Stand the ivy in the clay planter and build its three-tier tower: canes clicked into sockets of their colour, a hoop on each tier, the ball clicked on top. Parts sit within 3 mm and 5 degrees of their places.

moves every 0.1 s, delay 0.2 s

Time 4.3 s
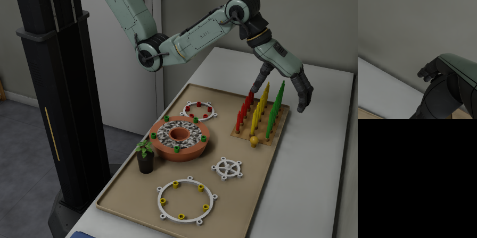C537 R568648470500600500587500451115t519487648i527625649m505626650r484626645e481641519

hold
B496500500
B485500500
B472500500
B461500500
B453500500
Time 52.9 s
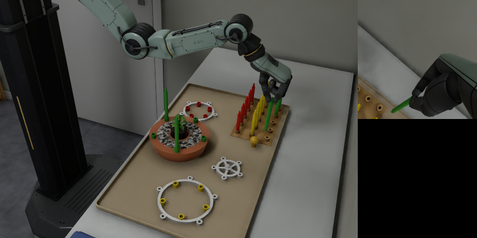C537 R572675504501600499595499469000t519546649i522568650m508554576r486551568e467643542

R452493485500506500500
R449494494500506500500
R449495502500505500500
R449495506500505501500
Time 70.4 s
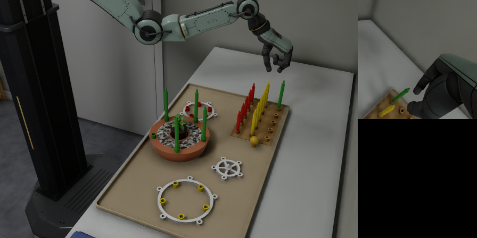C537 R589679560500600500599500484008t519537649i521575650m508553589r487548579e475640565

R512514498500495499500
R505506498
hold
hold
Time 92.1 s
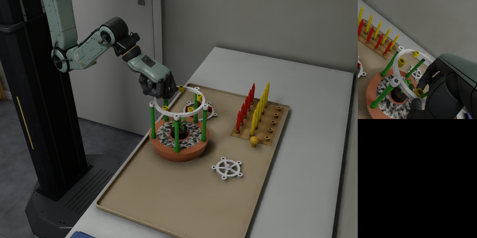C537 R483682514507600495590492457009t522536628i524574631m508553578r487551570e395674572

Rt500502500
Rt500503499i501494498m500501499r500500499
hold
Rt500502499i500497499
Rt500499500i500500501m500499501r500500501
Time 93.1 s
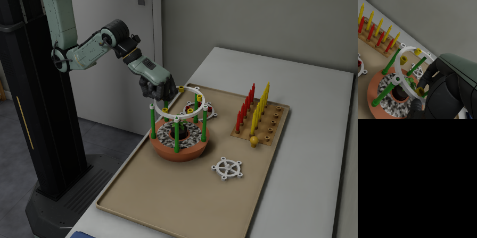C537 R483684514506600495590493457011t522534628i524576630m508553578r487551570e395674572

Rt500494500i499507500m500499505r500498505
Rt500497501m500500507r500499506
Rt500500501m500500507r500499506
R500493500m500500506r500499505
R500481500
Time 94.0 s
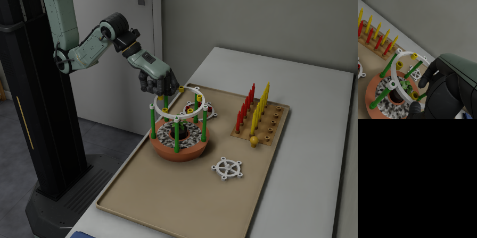C537 R483677514506600495590492457019t522530629i523583630m508552589r487548579e399674570

R500499500
hold
hold
Rt500499501i499501503
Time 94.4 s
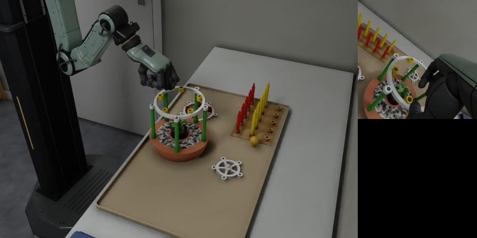C537 R483672514506600495590493457019t522530629i523583630m508552589r487548580e402674567

Rt501493510i498510512
Rt501478519i497525519
Rt499467517i498533514
Rt499467507i500525505
Rt497480500i500514499
hold
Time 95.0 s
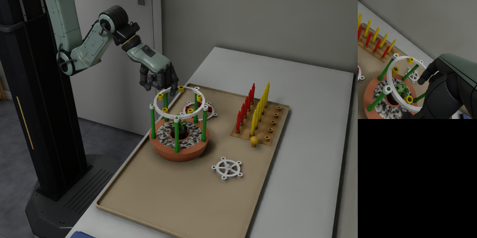C537 R483672514506600495590493457055t523507648i519611650m508552589r487548580e402674567

Ri500502499
hold
R504494502500499501500t500503501i500497501
R510483505500497501500t500507501i500495500
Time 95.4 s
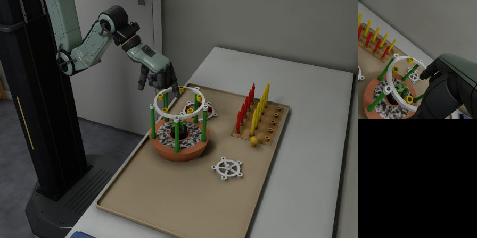C537 R483672514506600495590493457080t520488648i519622649m508552589r487548580e402674567

R521481510500496500500t500510501i500492500
R535488517501495501500t500511500i500491499
R543497522501495501500t500510500i500491500
R545503523500495500500t500510500i500490500
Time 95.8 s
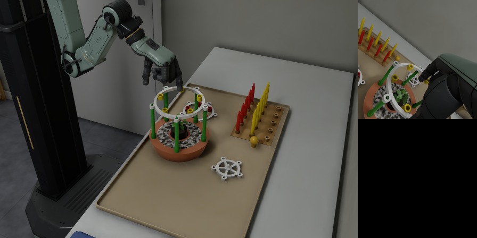C537 R488667516505600495592493461069t520495649i520614650m508552589r487548580e408673563

R545506523500495500500t500510500i500490500
R545506522501496500500t500511500i500489500
R545507522501496500500t500510500i500490500
R546507522501495500500t500510500i500489500
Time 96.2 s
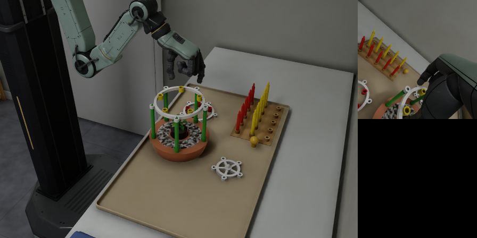C537 R508667526504600496595495468050t520508649i520601650m508552589r487548580e420671560

R545507522500495500500t499510500i500489500
R545507522500496499500t499510500i500489500
R545507522501496499500t500510500i501490500
R545507521501495500500t500510500
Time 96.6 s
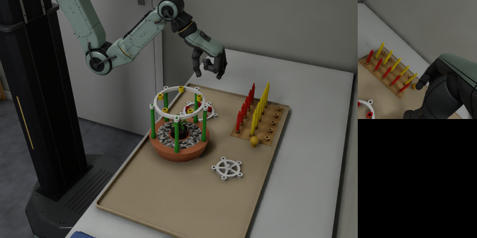C537 R528670536502600497597497475030t520521649i520587650m508552589r487548580e432668560

R546507521501495500500t500503500i500498500
R546507522500496499500t501503499i501494499m500500499r500500499
R545507522500496499500t500501500i500498500m500500501r500500501
R545507522501495499500t500505500
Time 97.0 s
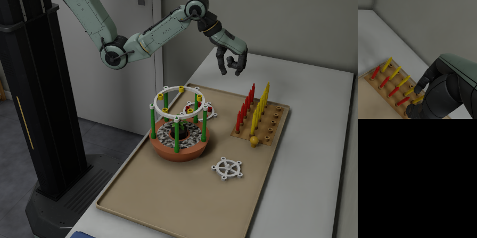C537 R548673547501600498598499481014t519532649i521578650m508552589r487548580e446662561

R545507521501495499500t500501500r500500501
R545509520501496500500t500505499i500495499m500500499r500500499
R541515520501496500500t500502500i499500500m499500500r500500499
R536524517500495499500i500501500
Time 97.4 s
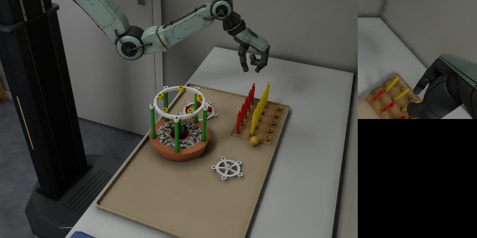C537 R568676557500600499599499488010t520535649i521576650m508552590r487548580e459654564

R526528512500495499500
R514526505501496499500
R505519500
R500509498
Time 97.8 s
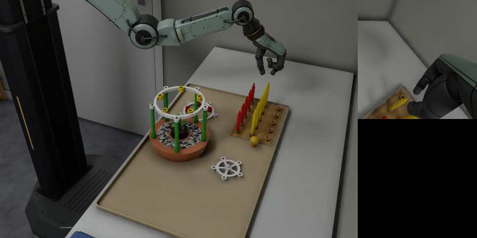C537 R584686565498600499600501496008t520537649i521575650m507552590r487548579e470645566

R499503498
hold
hold
hold
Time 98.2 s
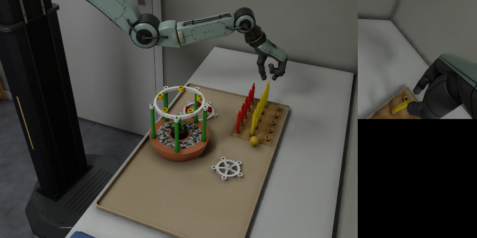C537 R585690565499600500600501497008t520537649i521575650m507552590r487548579e470645566

hold
hold
R500507500
R500513499t500502500i500499500
R500514499m500500499
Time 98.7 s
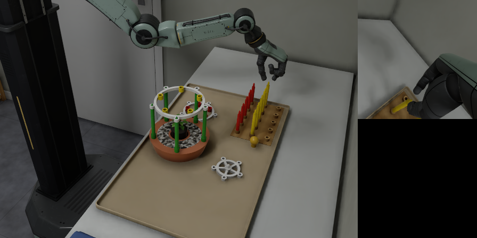C537 R585691565500600500600500497008t520537649i521575650m507552590r487548579e470645566

R500511499t500506499i500495499m500500497r500500498
R500506500499500499500t499500500i500501500m501500500r500500501
Rt500503499i500497499m501500500r500501500
R500500500500500500500t500498501i500501501m500500501r500500501
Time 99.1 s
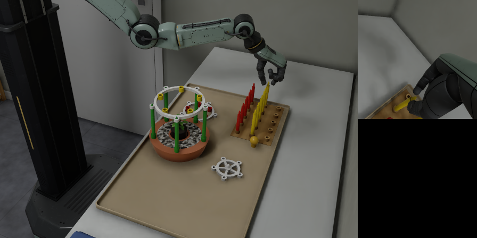C537 R585696565500600500600500497004t520539649i521573650m508552589r487548579e470645565

R500500500t500500501
Rt500503501i500498501
Rt500506500i500495500
Rt500507500i501494500
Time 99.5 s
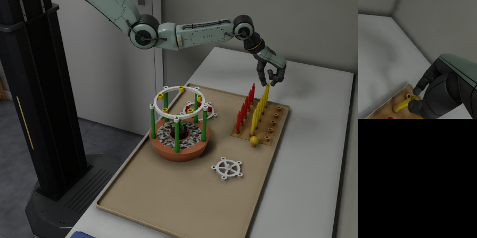C537 R585697565500600500600500497004t519539649i521573650m508552589r487549580e469645566

Rt500506500i501494500
Rt500502499i500497499
Rt501505498i501494498m500500499r500500499
Rt501509497i502492497m500500496r500500496
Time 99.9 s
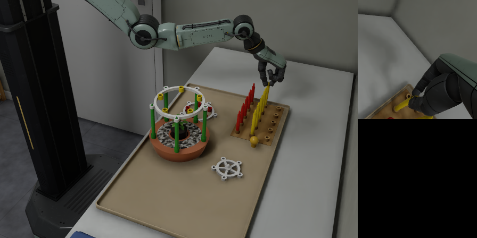C537 R585697565500600500600500497000t520545650i522569651m508552589r487548580e469645566

Rt501509497i501492497
R500497500t501509497i501492497m500500496r500500496
R500493500m500500496r500500497
R500489500m500500496r500500497
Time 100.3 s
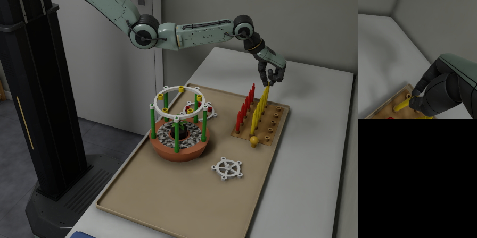C537 R585697565500600500600500497000t519546649i522567650m508552586r487549576e469646566

R500487500m500500496r500501497
R500484500
R500483500m500500496r500501497
R500488500
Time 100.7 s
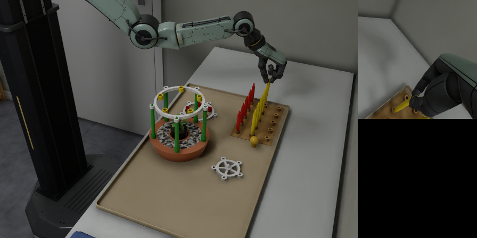C537 R586692565500600500600500497000t519546649i522567650m508552581r487549572e470645566

Rm500501497r500501497
hold
hold
R500499500t502508498m500501499r500501499
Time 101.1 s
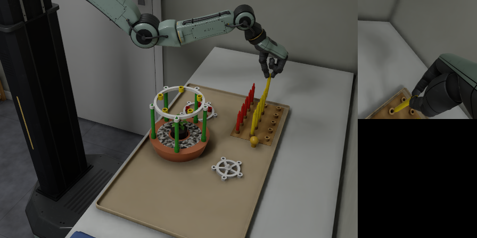C537 R585688565500600500600500497000t519546649i522567650m508553577r487550569e470645566

R500496500e500496500
R500490500e500490500
R500484500e500484500
R500478500e500480500
R500473500e501478500
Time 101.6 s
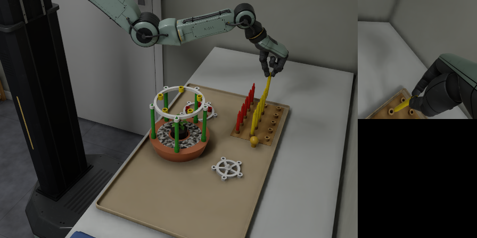C537 R586686565500600500600500497000t519546649i522567650m508554575r487551567e470643566

R499475499e501479500
R499479499e500480500
R500481500e500480500
R500481500e500480500
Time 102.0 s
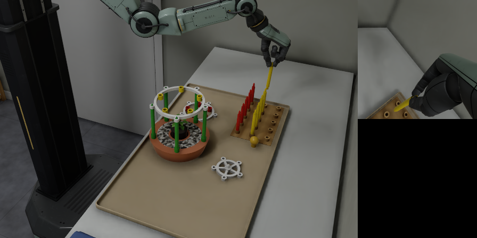C537 R585674565500600499600500497000t519546649i522567650m508554575r487552567e471633566

R500481500e500480500
R500480500e500480500
R500480500e500480500
R500481500e500480500
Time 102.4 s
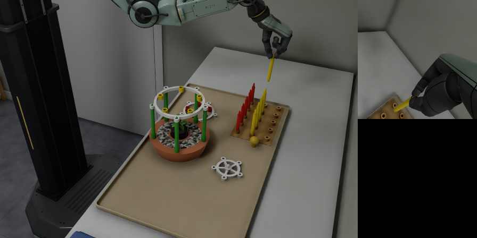C537 R585666565500600500600500497000t519546649i522567650m508554575r487552567e471624566

R500482500e500480500
R500483500e499480500
R500488500e499483500
R499495500t503509498i501492498e499492500
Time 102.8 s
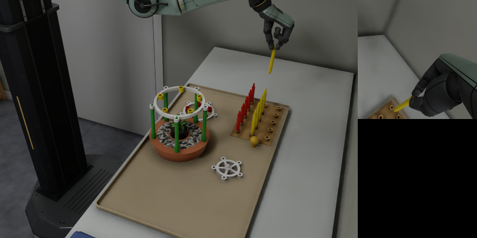C537 R586657565500600500600500497000t519546649i522567650m508554575r487552567e471615566

hold
hold
hold
hold
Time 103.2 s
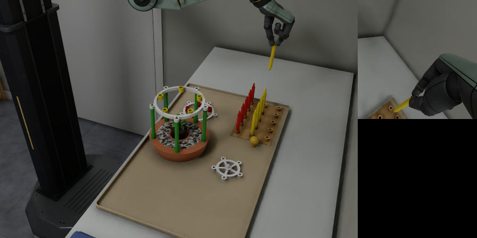C537 R585654565500600500600500497000t520547649i522568651m508554575r487552567e470611566

R491492494500502500500
R480485486500505499500
R470486478500507499500
R462491473500508500500
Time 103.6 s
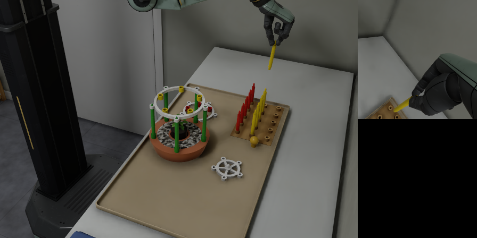C537 R584653564500600499600500496000t520547649i522568651m508554575r487552567e469612565

R459494471500507500500
R459495470500507501500
R459495470500508501500
R459495471500508501500
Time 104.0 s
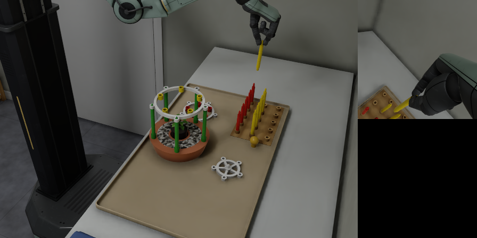C537 R569648553502600499599498485000t520547649i522568651m508554575r487551567e457622562

R458495471500507501500
R459495470500507500500
R459496470500507500500
R459496470500507501500
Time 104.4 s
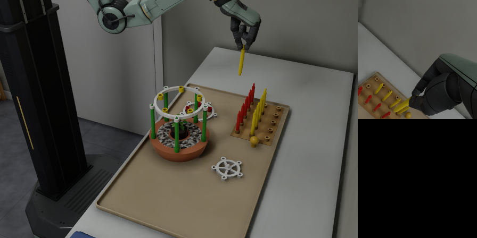C537 R550645539502600499596498474000t520547649i522568651m508554575r487552567e444629559

R459495470499508501500
R459495470499508501500
R459495471500507501500
R459495471500507501500
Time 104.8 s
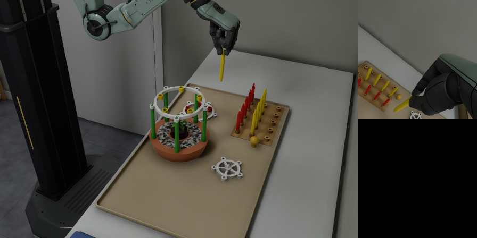C537 R532643526503600499593497463000t520547649i522568651m508554575r487551567e433634557

R458495470500508500500
R459495470500508500500
R459496470500507501500
R459496470499507501500
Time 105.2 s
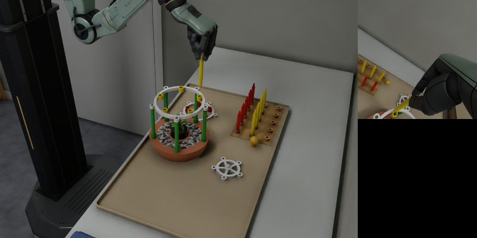C537 R514641513504600499588496452000t520547649i522568651m508554575r487551567e423637556

R460500471499508500500
R463504474500508500500
R474511481500507501500
R486515489500505501500
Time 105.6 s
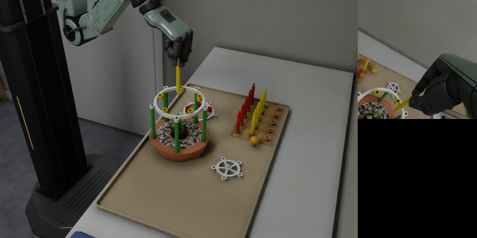C537 R496640499504600498582495443000t520547649i522568651m508554575r487551567e415638556

R494511496499503500500
R499504500499501500500
hold
hold
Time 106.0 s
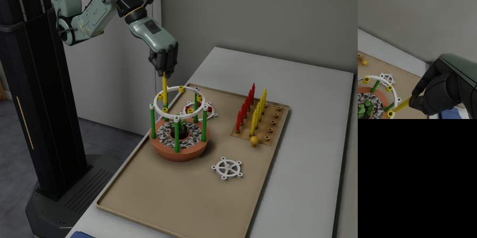C537 R488644494504600498577495436000t520547649i522568651m508554575r487552567e410639559

R499504501
R499509503
R499510503501500500500
R499508502
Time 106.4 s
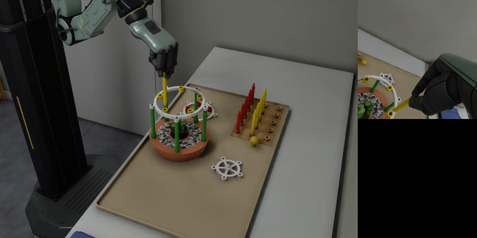C537 R488645494504600497577495436000t520547649i522568651m508554575r487552567e409639560

R500508501
R500507500
hold
R500501500
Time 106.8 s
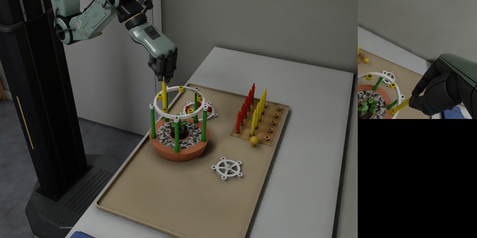C537 R488649495504600498577496436000t520547649i522568651m508554575r487552567e407640562

hold
hold
R500504500t502509496i502489496m500500501
R500508499t503514494i503484494r500500501
